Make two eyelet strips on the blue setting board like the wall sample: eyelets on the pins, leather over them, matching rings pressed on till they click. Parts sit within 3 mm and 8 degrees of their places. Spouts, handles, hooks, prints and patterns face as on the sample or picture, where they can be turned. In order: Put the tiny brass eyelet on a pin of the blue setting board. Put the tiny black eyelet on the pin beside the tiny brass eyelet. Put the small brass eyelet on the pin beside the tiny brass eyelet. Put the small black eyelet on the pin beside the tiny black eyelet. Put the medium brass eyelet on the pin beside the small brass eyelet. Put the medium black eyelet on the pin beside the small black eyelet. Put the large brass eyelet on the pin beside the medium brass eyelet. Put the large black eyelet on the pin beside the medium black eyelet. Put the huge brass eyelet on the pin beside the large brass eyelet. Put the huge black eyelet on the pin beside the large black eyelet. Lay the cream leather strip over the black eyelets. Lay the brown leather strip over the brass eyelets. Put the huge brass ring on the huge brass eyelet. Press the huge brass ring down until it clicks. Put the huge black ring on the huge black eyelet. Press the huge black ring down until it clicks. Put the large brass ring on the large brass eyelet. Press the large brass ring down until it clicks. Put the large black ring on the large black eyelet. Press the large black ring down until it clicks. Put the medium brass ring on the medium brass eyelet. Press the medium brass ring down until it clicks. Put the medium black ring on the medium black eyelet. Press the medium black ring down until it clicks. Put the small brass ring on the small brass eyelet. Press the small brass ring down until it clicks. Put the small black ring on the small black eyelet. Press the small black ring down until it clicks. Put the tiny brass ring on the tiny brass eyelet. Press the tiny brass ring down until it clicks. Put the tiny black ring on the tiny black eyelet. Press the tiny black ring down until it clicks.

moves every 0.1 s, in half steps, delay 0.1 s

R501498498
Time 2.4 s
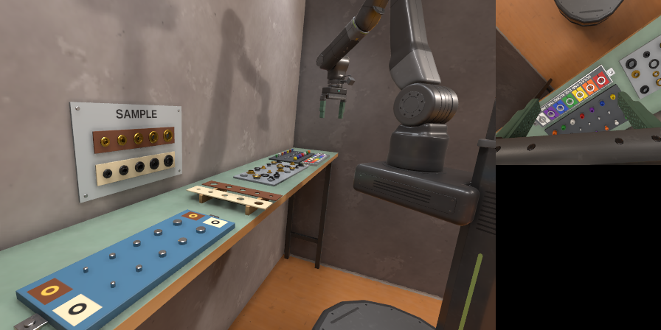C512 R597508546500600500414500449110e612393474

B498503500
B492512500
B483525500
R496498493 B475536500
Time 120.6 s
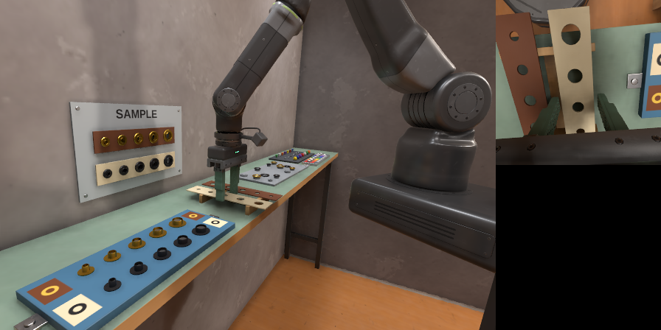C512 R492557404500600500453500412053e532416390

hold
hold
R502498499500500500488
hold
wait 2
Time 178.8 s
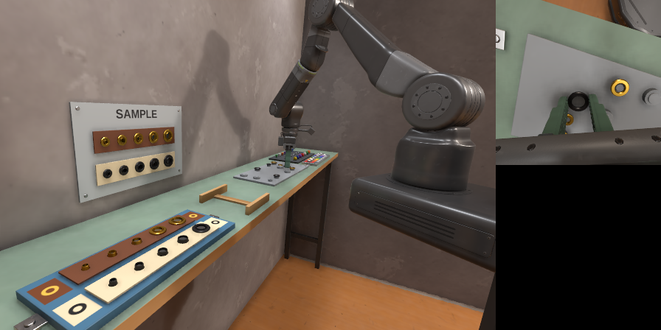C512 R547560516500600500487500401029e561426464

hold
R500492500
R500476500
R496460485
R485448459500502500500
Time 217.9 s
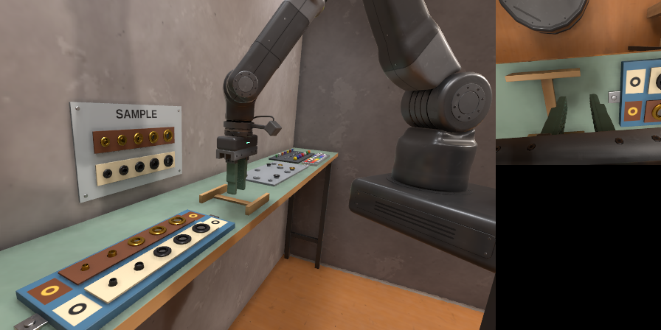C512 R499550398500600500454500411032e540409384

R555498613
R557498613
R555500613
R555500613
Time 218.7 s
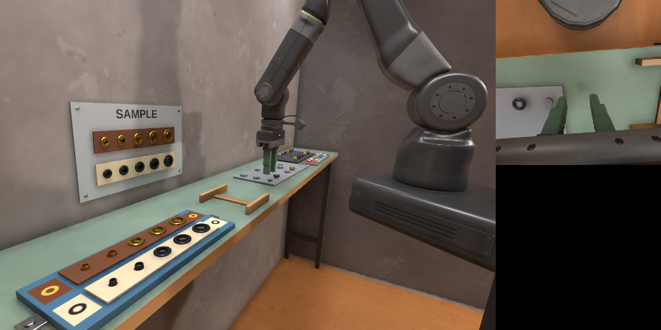C512 R523549447500600500454500411032e548406416

R555498613
R553498614
R555498613
R555500613
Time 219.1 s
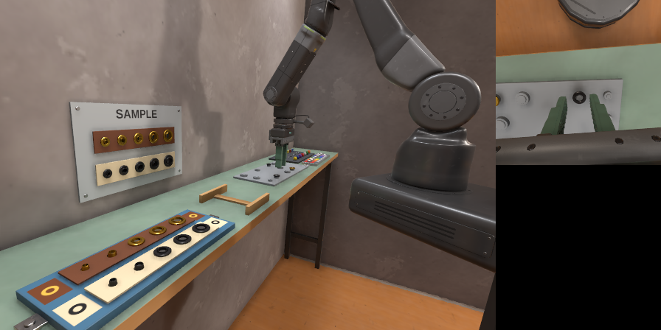C512 R534549471500600500454500411032e554408432

R553500612
R552502608
R545508591
R536514571
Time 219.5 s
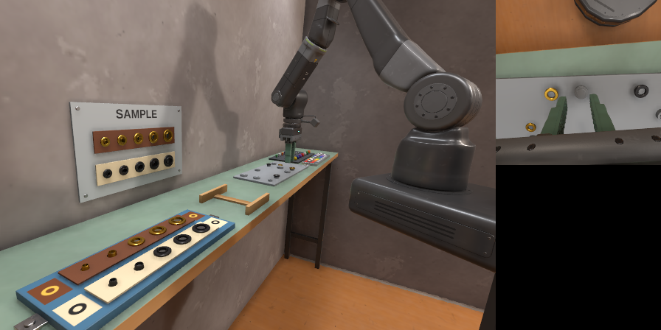C512 R546550494500600500454500411032e561412447

R520520542
R509524518
R503516503
hold
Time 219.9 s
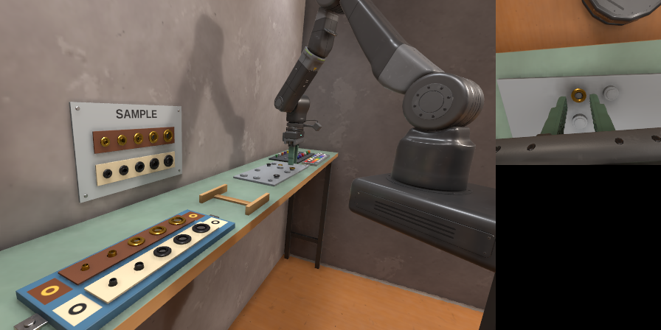C512 R549554502500600500454500411032e563417455

hold
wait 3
R499498498
R499498496
hold
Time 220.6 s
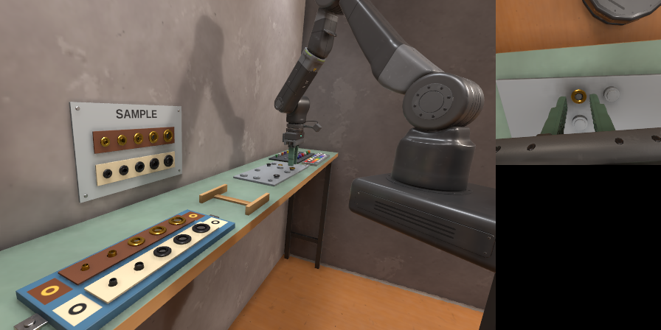C512 R549555502500600500454501411032e563417455

hold
hold
R504504499
R504510499
R504514499
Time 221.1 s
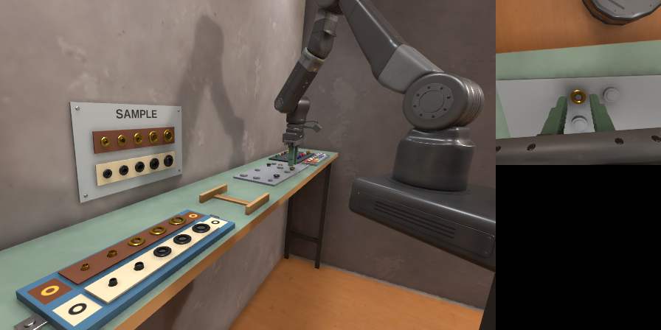C512 R550555502500600500454501411032e563417455

R502512499
R501508498
R501506498
hold
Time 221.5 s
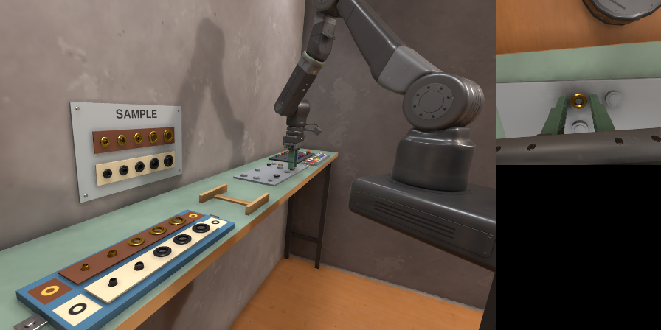C512 R550558502500600500454501411032e562419457

R500500500
hold
hold
R501498498500500500468
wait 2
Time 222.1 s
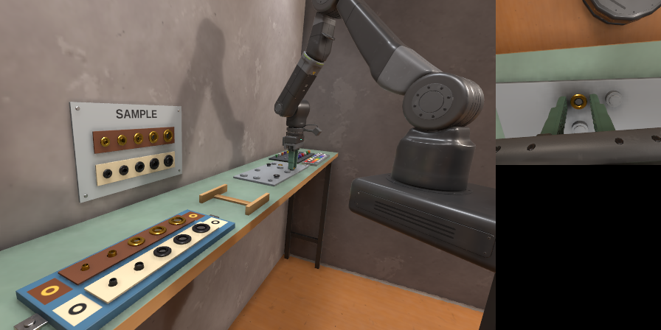C512 R550558502500600500454501411032e562419457

hold
hold
hold
R502496499
R499484498
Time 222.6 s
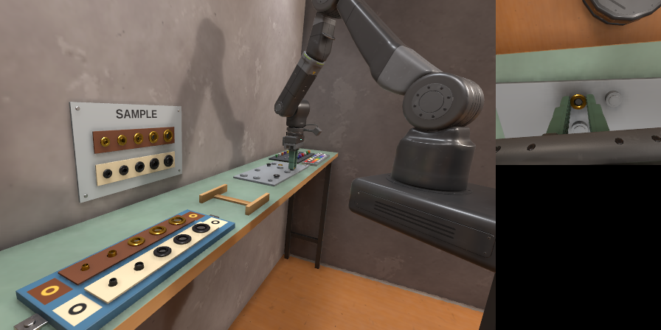C512 R550558502500600500454501411022e562419457

R496468493
R482458465
R463460433
R446474407
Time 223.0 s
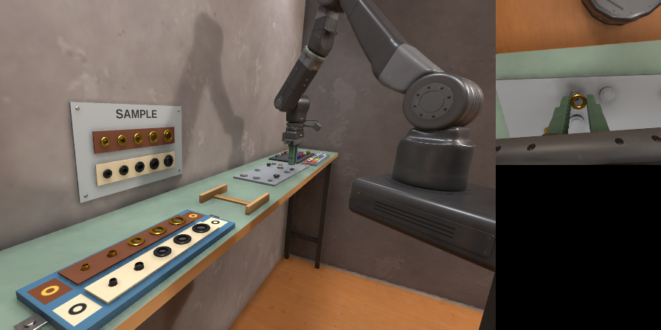C512 R548553499500600500454500411022e563415452

R438490392
R434498385
R434498385
R434498385
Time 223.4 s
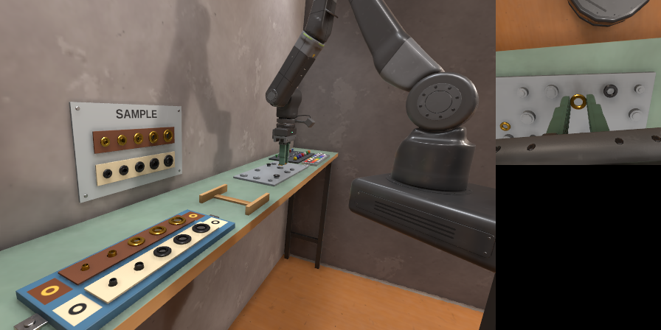C512 R535549478501600501454501411022e556410438

R436500385
R433500383
R433500383
R434498385
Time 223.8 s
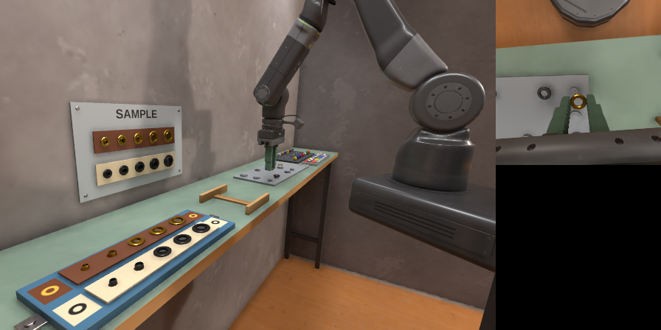C512 R521550453501600501454501411022e548408421

R434498385
R434500385
R434500385
R434500385
